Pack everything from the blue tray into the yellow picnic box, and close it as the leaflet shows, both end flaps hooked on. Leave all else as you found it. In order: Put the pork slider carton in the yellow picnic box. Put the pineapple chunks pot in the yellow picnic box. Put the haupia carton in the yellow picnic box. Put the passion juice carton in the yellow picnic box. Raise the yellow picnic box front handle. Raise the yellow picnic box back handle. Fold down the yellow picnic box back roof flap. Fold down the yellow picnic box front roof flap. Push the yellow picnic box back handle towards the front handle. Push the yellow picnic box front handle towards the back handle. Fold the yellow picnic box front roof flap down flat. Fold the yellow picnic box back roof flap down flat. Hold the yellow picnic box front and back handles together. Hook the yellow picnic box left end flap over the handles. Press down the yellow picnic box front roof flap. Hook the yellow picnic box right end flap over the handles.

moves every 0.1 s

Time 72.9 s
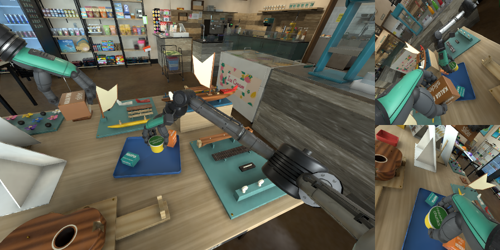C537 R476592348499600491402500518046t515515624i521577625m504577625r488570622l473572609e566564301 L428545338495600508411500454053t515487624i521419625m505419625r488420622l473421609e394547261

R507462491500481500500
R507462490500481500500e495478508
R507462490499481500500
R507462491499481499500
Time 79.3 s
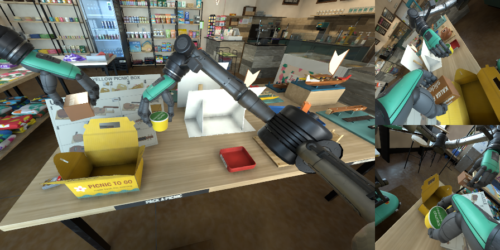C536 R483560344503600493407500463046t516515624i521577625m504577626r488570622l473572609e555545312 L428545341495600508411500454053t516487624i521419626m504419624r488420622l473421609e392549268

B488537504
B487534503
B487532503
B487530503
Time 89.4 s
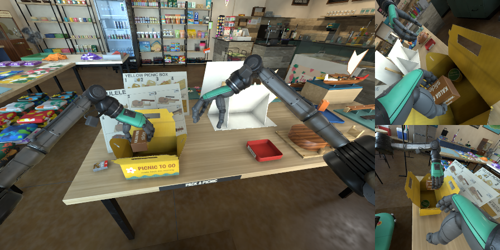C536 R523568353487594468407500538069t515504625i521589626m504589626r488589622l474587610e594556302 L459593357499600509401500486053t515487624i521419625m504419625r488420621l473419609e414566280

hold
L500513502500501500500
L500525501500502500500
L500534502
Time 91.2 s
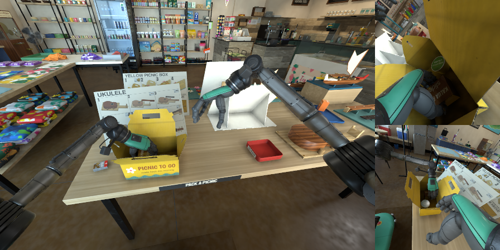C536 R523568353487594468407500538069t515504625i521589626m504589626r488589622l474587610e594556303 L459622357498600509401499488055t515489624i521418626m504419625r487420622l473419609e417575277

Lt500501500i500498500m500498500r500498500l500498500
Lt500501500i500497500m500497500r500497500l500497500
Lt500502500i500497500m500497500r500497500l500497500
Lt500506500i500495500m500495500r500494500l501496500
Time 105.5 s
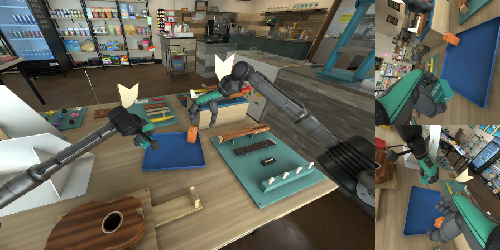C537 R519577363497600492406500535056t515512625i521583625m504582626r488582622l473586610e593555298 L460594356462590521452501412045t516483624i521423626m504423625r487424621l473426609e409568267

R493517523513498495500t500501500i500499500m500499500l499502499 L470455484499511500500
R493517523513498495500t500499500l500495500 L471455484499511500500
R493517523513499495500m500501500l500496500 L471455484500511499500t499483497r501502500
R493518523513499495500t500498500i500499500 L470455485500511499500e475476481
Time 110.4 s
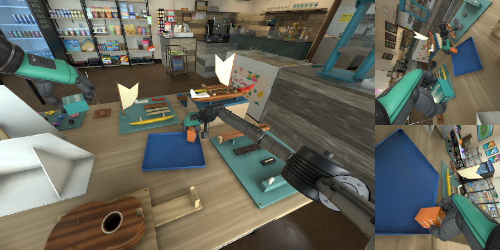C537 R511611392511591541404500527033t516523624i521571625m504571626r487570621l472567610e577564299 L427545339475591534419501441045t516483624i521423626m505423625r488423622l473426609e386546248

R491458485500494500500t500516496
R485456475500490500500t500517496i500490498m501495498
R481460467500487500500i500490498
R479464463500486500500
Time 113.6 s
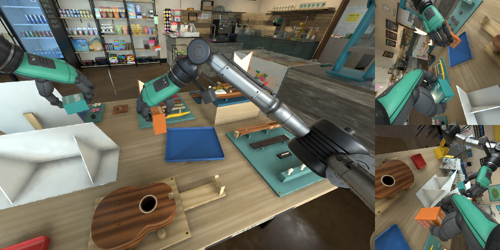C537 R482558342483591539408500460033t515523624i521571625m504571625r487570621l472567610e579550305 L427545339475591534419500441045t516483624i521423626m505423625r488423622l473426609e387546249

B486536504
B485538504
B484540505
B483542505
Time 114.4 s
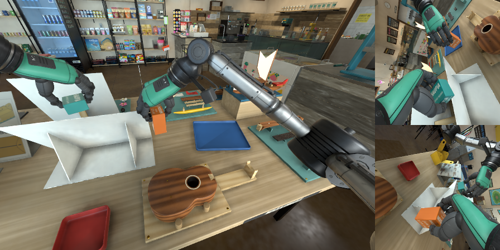C537 R482558342483591539408500460033t515523624i521571625m504571625r487570621l472567610e580550305 L427545339475591534419501441045t516483624i521423626m505423625r488423622l473426609e388546249

B481550505
B480551506
B479552506
B479553506
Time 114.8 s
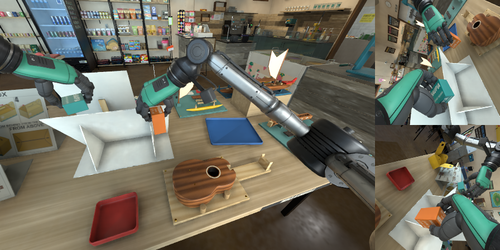C537 R480557343483590539408500460033t515523624i521571625m504571625r487570621l472567610e576551307 L426544339475590535419500441045t516483624i521423626m505423625r488423622l473426609e385546251

B477556509
B478556507
B479556506
B479556506
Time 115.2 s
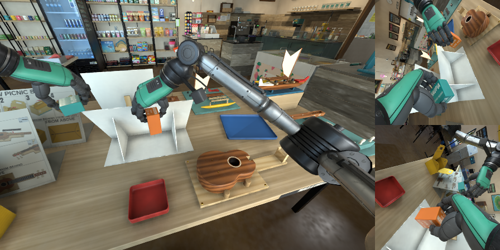C537 R477558344484591539408501460033t515523624i521571625m504571625r487570621l472567610e573550308 L422546340476591534420501441045t516483624i521423626m505423625r488423622l473426609e385547250

B478555506
B478555504
R503499493501500501500 B479557502
B477555507
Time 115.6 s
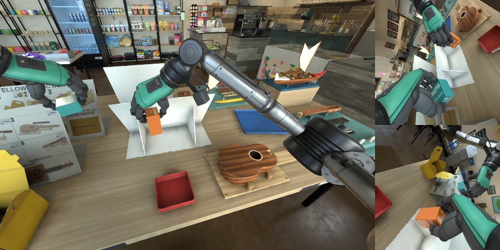C538 R477559339483591538408500460033t515523624i521571625m504571625r487570621l472567610e573550301 L423545336475591534419500441045t516483624i521423626m505423625r488423622l473426609e382546240

B477555508
B477554507
B479553506
B479552506
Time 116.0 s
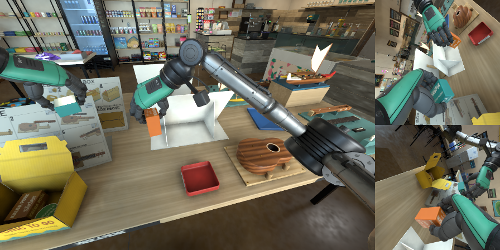C538 R478558338483590539408500460033t515523624i521571625m504571625r487570621l472567610e573550302 L423545335475591534419500441045t516483624i521423626m505423625r488423622l473426609e381546240

B480552506
Rm499494498r501499500 B479552507
B480551506
B479554508
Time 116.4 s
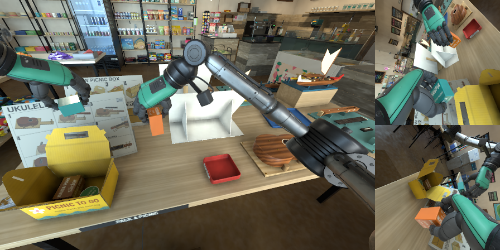C537 R481558341483590540409501460033t515523624i521571625m503571625r488570622l472567610e581552307 L426545338476590535419502441045t516483624i521423626m505423625r488423622l473426609e389547248

B481550506
B483545505
B484542504
B484541504
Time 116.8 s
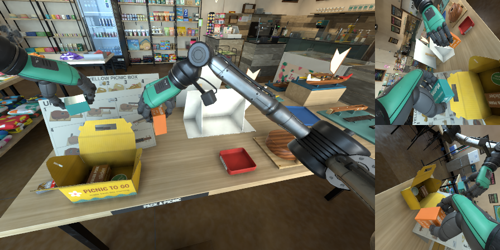C536 R482558344483590539408500460033t515523624i521571625m503571625r488570622l472567610e579552309 L427545340475590535419500441045t516483624i521423626m505423625r488423622l473426609e387548253

B485541505
B486539505
B486537504
R501505512 Lt502483497m499505499 B486535503
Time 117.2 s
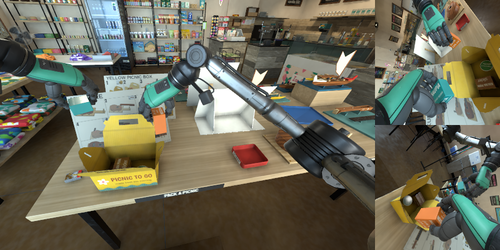C536 R481559347483591539408500460033t515523624i521571625m503571625r488570622l472567610e578552310 L427547344476591534419500441045t516483624i521423626m505423625r488423622l473426609e389548257

B486533504
B486530504
B487528503
B489526503
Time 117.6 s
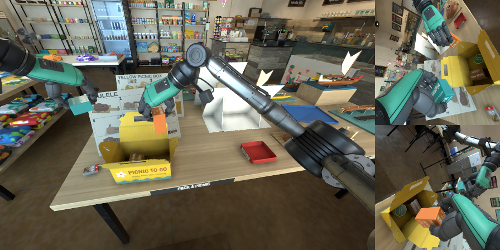C536 R481558348483590540408500460033t515523624i521571625m503571625r488570622l472567610e577552312 L426546344475590535419501441045t517483625i521423626m504423625r488424622l473426609e388549259

B491523503
Lt499483497 B492521502
B493518501
B494515502
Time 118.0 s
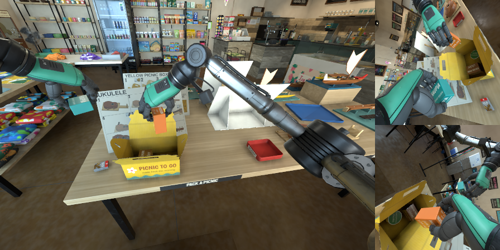C536 R481559348483590539408500460033t515523624i521571625m503571625r488570622l472567610e576552311 L426546344475591535419501441045t516483624i521423626m504423625r488424622l473426609e388548257

B495512502
B496510501
B497507500
B499504501
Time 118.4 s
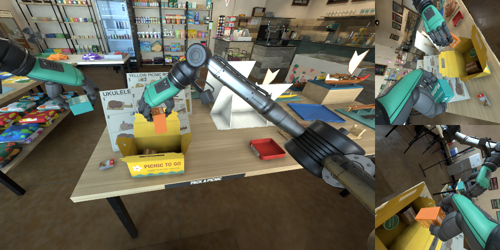C536 R481559348483590539408500460033t515523624i521571625m503571625r488570622l472567610e576552311 L426546344475591535419501441045t516483624i521423626m504423625r488424622l473426609e387548257

hold
Rt499516496m501494498r500499500
hold
hold
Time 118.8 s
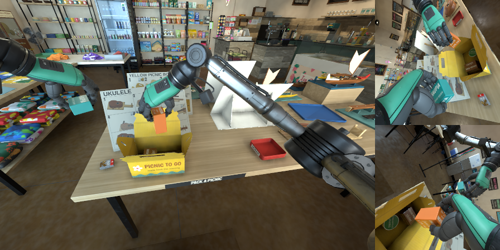C536 R481559348483590539408500460033t515523624i521571625m504571625r488571622l472567610e575552310 L426546344475591534419500441045t516483624i521423626m504423625r488424622l473426609e387548257

hold
R500512511 L500502502500500500500
R502523521
R503533531499501500500
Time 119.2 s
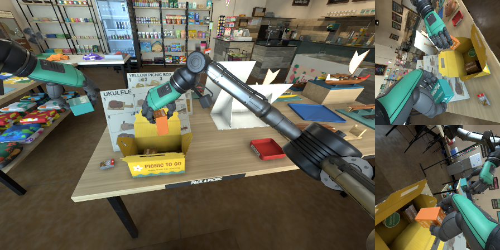C536 R482565353483590539408500460033t515523624i521571625m504571625r488571622l472567610e575554310 L427547344475590535419500441045t516483624i521423626m504423625r488424622l473426609e387549257

R503538536
R502542537500501500500 L499500502
R502542534
R501536524
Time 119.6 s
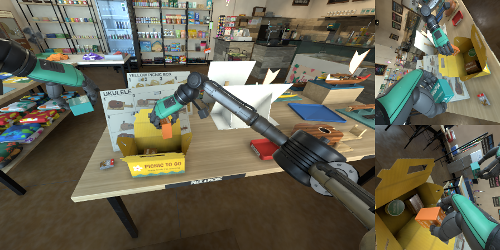C536 R483582366484591539408500461033t515523624i521571625m504571625r488571622l472567610e571559310 L427547344475590535419500441045t516483624i521423626m504423625r488424622l473426609e387549257

R500529513 Lt498483496m501506498r499501501
R499516506
hold
Lt500483497r500504499
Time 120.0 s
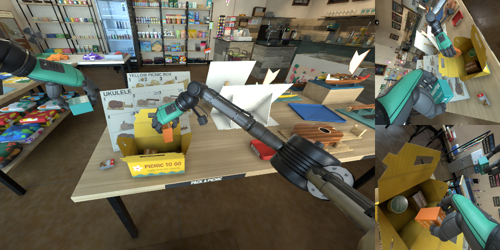C536 R483587367484591539408500461033t515523624i521571625m504571625r488571622l472567610e569561309 L427546344475590535419500441045t514483624i521423626m504423625r487423623l473426609e387549257

hold
R499501504
hold
R499507504t501516497
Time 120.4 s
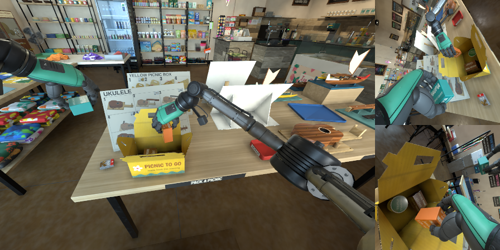C536 R483587367484590539408500461033t515523624i521571625m504571625r488571622l472567610e569561309 L427547344475590534419500441045t515483624i521423626m504423625r487424622l473426609e387549257

R499518506500499500500
R499529506
R499535505500499500500
R500537504e513512493
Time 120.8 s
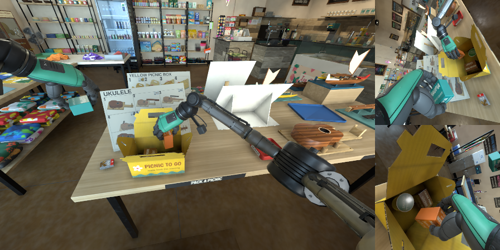C536 R483599368483591539408500460033t515523624i521571625m504571625r488570622l472567610e568565307 L427547344475590534419500441045t515483624i521423626m504423625r487424622l473426609e387549257

R500537504e513511493
R500533504
R499531503
R499525504 Lt501483497m500505499r501502500
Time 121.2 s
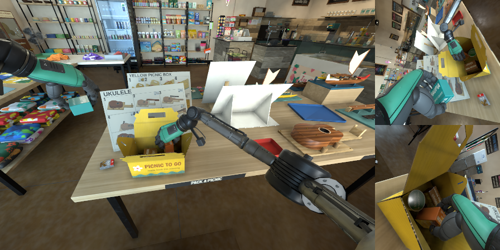C536 R483612368483591539408500460033t515523624i521571625m504571625r488570622l472567610e567570305 L427547344475590535419500441045t515483624i521423626m504423625r487424622l473426609e387549257

R499521505
R499513505
R499507504
R499503504
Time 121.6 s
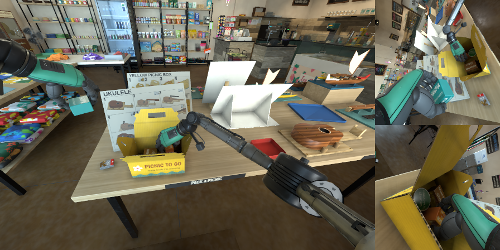C536 R483616368483590539408500460033t515523624i521571625m504571625r488570622l472567610e566572304 L427547344475590534419500441045t515483624i521423626m504423625r487423622l473426609e387549257

hold
hold
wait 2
R499503505
R499504506t501517496
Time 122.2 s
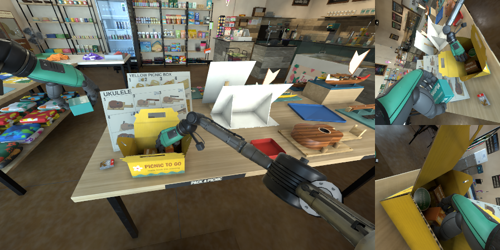C536 R483616368483590539408500460033t515523624i521571625m504571625r488570622l472567610e566572305 L427547344475590535419500441045t515483624i521423626m504423625r487423622l473426609e387549257

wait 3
Rt501509498i500495499m500497499
Rt500499500i500499500m500499500r500499500
Ri500501500m500501500r500501500l500501500
R500504505t500499500i500502500m500502500r500502500l500502500
Rt500499500i500502500m500503500r500503500l500503500
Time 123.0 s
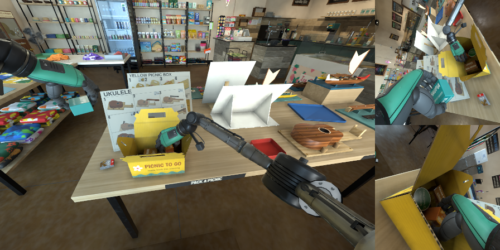C536 R483617369483590539408500460037t515521625i521572625m504572625r488571622l472568610e566572305 L427547344475590535419500441045t515483624i521423626m504423625r487423622l473426609e387549257

Rt500497500i500503500m500503500r500504500l500504500 Lt502483497r500503500
Rt500495500i500505500m500505500r500506500l500510500
Rl500510500
Ri500502500m500502500
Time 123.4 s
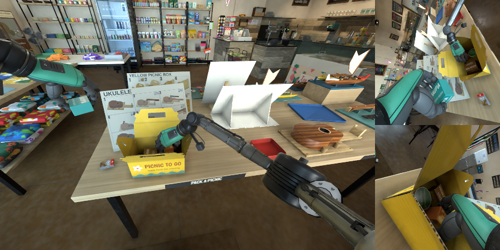C536 R483617369483590539408500460046t515517624i521577625m504577625r488577622l472578610e566572305 L427547344475590535419500441045t517483624i521423626m504423625r487424622l473426609e387549257

hold
hold
hold
R499488504 L504505504500502500500
R499474504 L509510506500505500500t499483497r500503499
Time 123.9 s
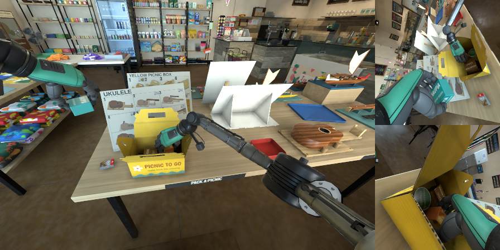C536 R483617369483590539408500460047t515516624i521578625m504578625r488578622l472580610e566571305 L427547344475590535419500441045t517483624i521423626m504423625r487424622l473426609e387549257

R500459504499501500500 L513516508500508500500
R503453502498502500500 L515519509500509500500
R509452499494506501500 L517521509500510500500
R515457496490510501500e531484501 L518521509500511500500
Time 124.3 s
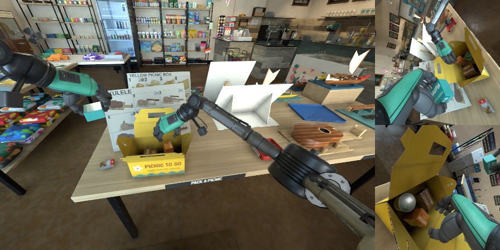C536 R485596368484592537407498464047t515516624i521578625m504578625r488578622l472580610e570565307 L434554347479590538412500452045t516483624i521423626m504423625r487424622l473426609e389552259

R518468495488513502500 L518522510500511499500
R519479494487514502500 L518521510500511499500
R519486495486514502500 L517522510500510500500
R519487495486514502500 L517522510500510500500
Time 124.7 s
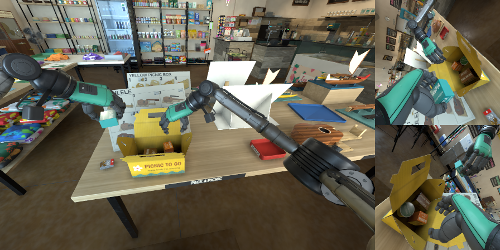C536 R493585364488597523402491483047t515516624i521578625m504578625r488578622l472580610e578562307 L441563350486590540406500467045t516483624i521423626m504423625r487424622l473426609e392556262

R519488494487514502500 L517522510500511500500
R520488494487514502500 L517521510500511500500
R519488495487514502500 L518521510500511500500
R519489495487514502500 L518522511500510500500
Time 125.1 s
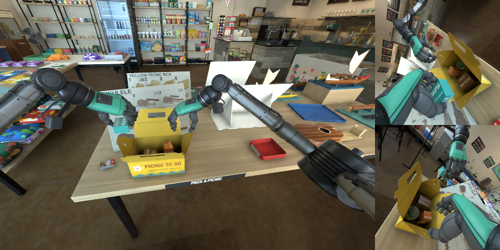C536 R500581360488599509401488503047t515516624i521578625m504578625r488578622l472580610e585561305 L448571353491590542402500480045t516483624i521423626m504423625r487424622l473426609e396560266

R519489495487513501500 L517522511500510500500
R519489494486513501500 L517522510500511500500
R520488494486514502500 L518522510500511499500
R520489494487514502500 L518522511500510499500
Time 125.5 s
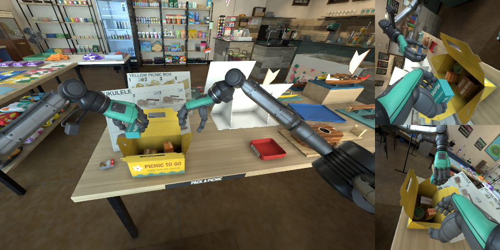C536 R509575356487599492404489524047t515516624i521578625m504578625r488578622l472580610e592560302 L456579356498591542400500496045t516483624i521423626m504423625r487424622l473426609e402564271

R520489494487514502500 L517523511500510500500
R521488494487514502500e530490484 L516524510500510500500t498483497r501502500
R521488494487514502500 L512524508500507500500
R521488494487514502500 L507523506500504500500
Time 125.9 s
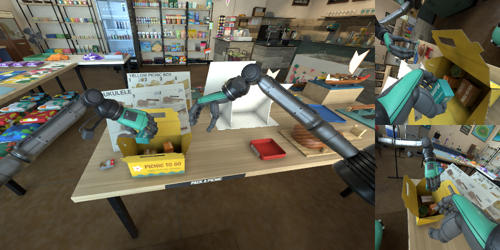C536 R518570351480595476412494548047t515516624i521578625m504578625r488578622l472580610e600558299 L464590359505591542401500511045t515483624i521423626m504423625r488424622l473426609e408567275

R519490494488512502500 L503519504
R516491495490510501500 L500514504
R509495498494506501500 L499508503
hold
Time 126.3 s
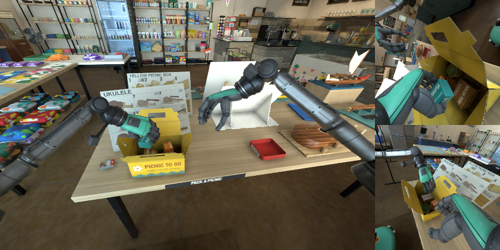C536 R524565348474591467420499560047t515516624i521578625m504578625r488578622l472580610e605557295 L465596360505591542401500512045t515483624i521423626m504423625r488423622l473426609e409569274

R500501503
hold
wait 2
R500500503 L500502504t501483497
R500500504 L499503506
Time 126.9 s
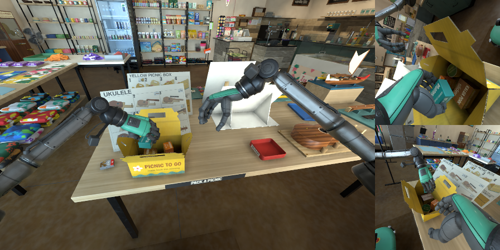C536 R525565348474590466420500560047t515516624i521578625m504578625r488578622l472580610e605557295 L465596360505591542401500512045t515483624i521423626m504423625r488423622l473426609e409569274

R500500504
hold
hold
L500514502500502500500
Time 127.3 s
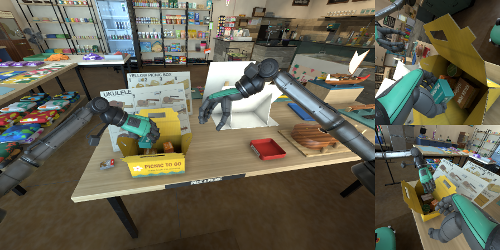C536 R525565348474590466420499560047t515516624i521578625m504578625r488578622l472580610e605557295 L465596360505591542401500513045t516483624i521423626m504423625r488424622l473426609e409569275

L500527502500503500500
L500535502
L499535503
L499530504e490506487
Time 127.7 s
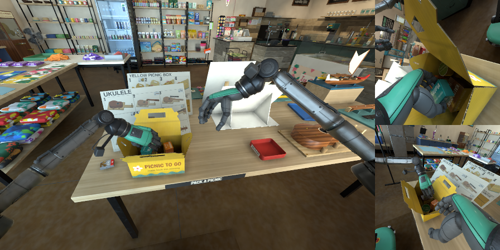C536 R525565348474590466420500560047t515516624i521578625m504578625r488578622l472580610e605557295 L465610360507591542401500515045t516483624i521423626m504423625r488424622l473426609e411573273

L499522503
L499512503
L499506503
hold
hold
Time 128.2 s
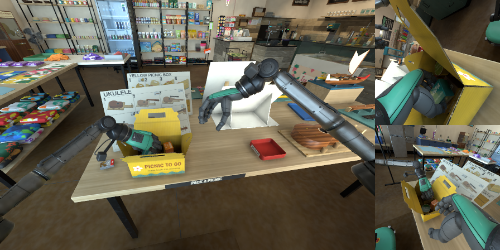C536 R525565348474590466420499560047t515516624i521578625m504578625r488578622l472580610e605557295 L465614360507591542401500515046t516484624i521423626m504423625r488424622l473426609e411574273

Lt500487498i500507499m500504499
Lt500496500i500502500m500501500r500501500
Lt500501500i500499500m500499500r500499500l500499500
Lt500501500r500498500l500498500
Lt500501500i500498500m500498500r500497500l500497500
Lt500502500i500497500m500497500r500497500l500497500
Lt500505500i500494500m500494500r500493500l500493500
Lm500496500l500491500
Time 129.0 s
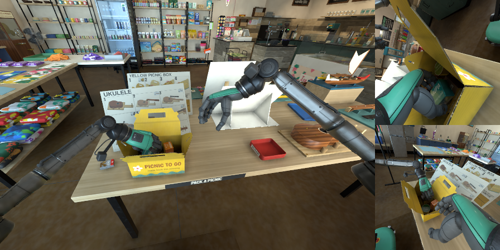C536 R525565348474590466420499560047t515516624i521578625m504578625r488578622l472580610e605557295 L465613360507591542401500515054t516488624i522419626m504419625r488419622l473421609e411574273

Lr500497499
Lt499501500
hold
Li499500500
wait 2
R499501502500501500500t500506500i500495500m500495500r500495500l500496500 L499488504
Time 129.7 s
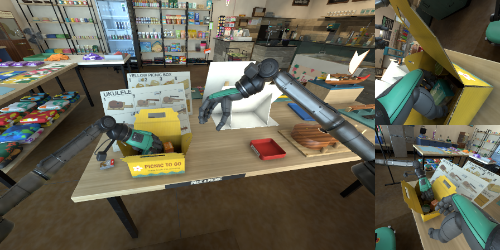C536 R525565348474590466420499561047t515516624i521577625m504577625r488578622l472580610e605557295 L465613360507591542401500515059t515491624i521416626m504417625r488416621l473414609e411574273

R497501501500502501500 L500472504
R496502499i500495500m500495500r499495500 L500457503
R495502498500502502500t500504499i500498500m500499500l500497500 L499451503
R494502498500503502500t500501500m500499500r500499500l500499500 L498447505498497499500
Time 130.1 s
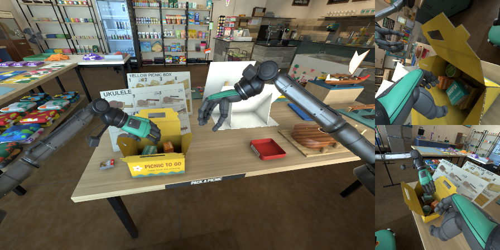C536 R523566347472590467422498562035t515522624i521572625m504572625r487573622l472576610e606557295 L465597360506590542401500515059t515491624i521416626m504417625r488416621l473414609e409569275

R493502498500503502500l500498500 L498450508496494497500
R493503498500503502500 L498463511493489494500
R492502497500503503500 L497478512491486493500
R491502496500503503500 L496487513491485492500
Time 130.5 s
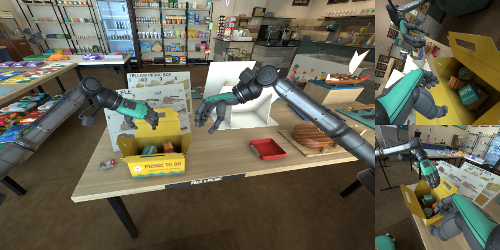C536 R519566344467589469425495566035t515522624i521572625m504572625r488572622l472574610e607558293 L464580363507594534400508498059t515491624i521416626m504417625r488416621l473414609e410563278

R491502496500504503500 L495491513492485492500
R491503496500504503500 L495494513492485492500
R491503496500504503500 L496494513491484492500e488496493
R491503496500504503500 L496494513491484492500
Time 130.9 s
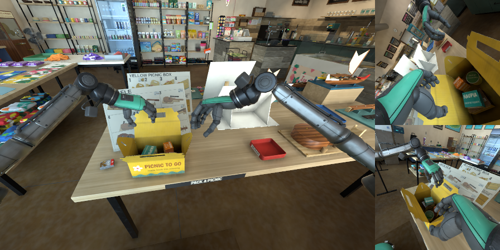C536 R515567341462588471429493570035t515522624i521572625m504572625r488572622l472574610e608559291 L462577366512596524405518474059t515491624i521416626m504417625r488416621l473414609e410561280

R491503496500504503500 L495494513492485492500
R491502496500504503500 L495495512492485492500
R492503496500504503500 L495494512491485492500
R492503496500504503500 L495494513491484493500
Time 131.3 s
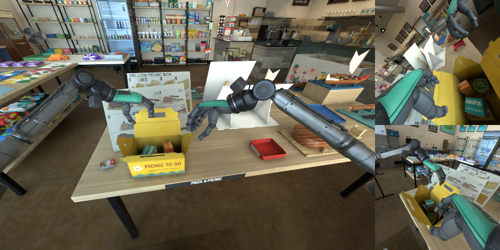C536 R512568339457586473434490574035t515522624i521572625m504572625r488572622l472574610e610561289 L461574369519597515416523452059t515491624i521416626m504417625r488416621l473414609e411560280

R491503496500503503500 L495494513491484493500
R491503496500503503500 L495495512492485492500
R491503496500504503500 L495495512492485492500
R491503496500504503500 L495495512491485492500
